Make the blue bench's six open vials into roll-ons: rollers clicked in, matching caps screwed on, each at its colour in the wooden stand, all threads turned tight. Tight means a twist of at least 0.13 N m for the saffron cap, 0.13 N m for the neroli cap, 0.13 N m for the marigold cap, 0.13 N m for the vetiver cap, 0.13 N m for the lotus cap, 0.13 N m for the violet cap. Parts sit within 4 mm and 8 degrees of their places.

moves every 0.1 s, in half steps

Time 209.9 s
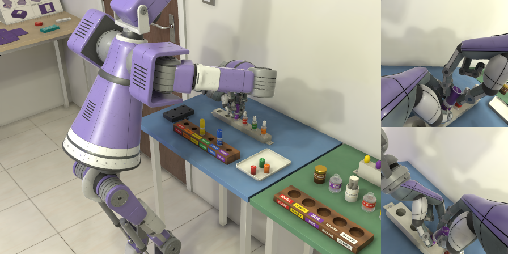C531 R536744695500600500564499576011t515534623i524560625m505561625r490543556e548676608 L536754696525553419404500471014t514468624i523440626m506439625r490457556e430709726

R501500498
Rt503517494i498490496m500491496 Lt501489497i499508497
Rt503520492i497489496m499490495 Lt502479493i498513495m500511495r500500501
R500500500t503521492 Lt504469487i497518492m500516492
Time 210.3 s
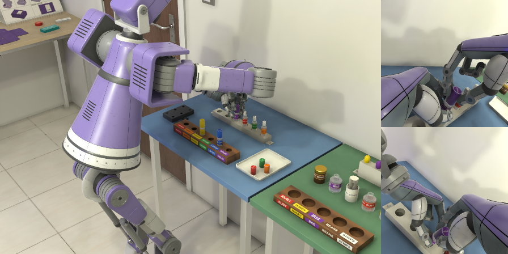C531 R536744695501600500565499576012t515534624i524560625m506561625r490543556e548676608 L536754696525553419404500471013t514468624i523440626m506439625r490457556e430709726

Rt503523491i497487496m500489495
Rt503526489i497485494m500487494 Lt503469487i498519492r500500499
Rt504529487i497483493m500485493
Lm497516493
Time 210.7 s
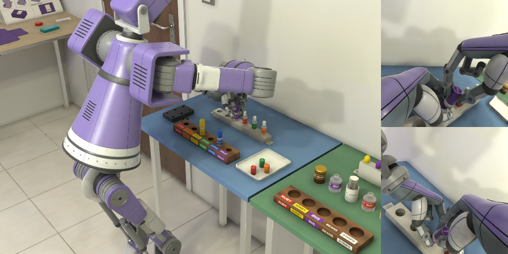C531 R536744695501600500565499576011t516534624i524560625m506560625r490543556e548676608 L536754696525553419404500471012t515467624i525441625m508440625r490457556e430709726

hold
Rt502529487m499486493
Rt501521492i497488496m499490496
R500500500499516502500t501523491i497487495m499489495e497498513
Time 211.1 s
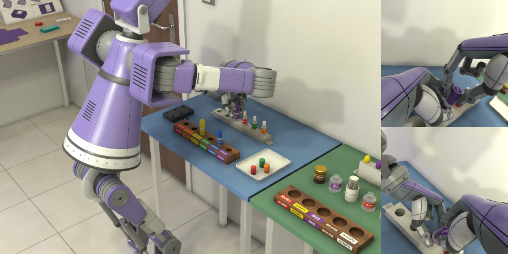C531 R536744695501600500565499576011t516534624i524560625m507560625r490543556e548676608 L536754696525553419404500471012t515468624i526442625m506440625r490457556e430709726

R500500500500540500500t502526489i497486494m498487494
R500500500500552500500t502522491i497487495m499489495
R500502500500552500500t502520492i497489496
R503500500500548500500e487512538
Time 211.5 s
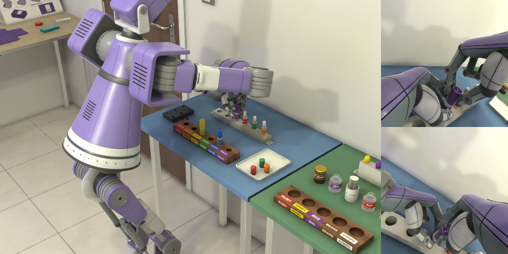C531 R536744695500600500585500553011t514534623i524560625m506560625r490543556e546678614 L536754696524553419404500471012t515467624i526441625m506440625r490457556e430709726

R500500500498542499500
R500500500498540499500 Lt504469486
R500500500500538500500t506523492i498489496
R501500498500538500500t507526490i498487495m499487494
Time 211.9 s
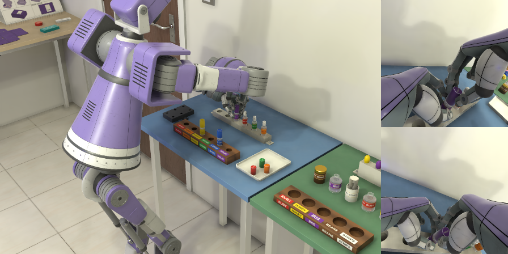C531 R536744695500600500596500526012t512533623i523559625m507561625r490543556e543681621 L536754696524553419404500471012t514467624i526441625m506439625r490457556e430709726

R501500498500538500500t508529487i498486494m499485492
R500500500500530500500t508531486i497486494e487504525 Lt505470487i494519491m500517492
R500500500498520499500t509530486
R500500500498514499500t510530486
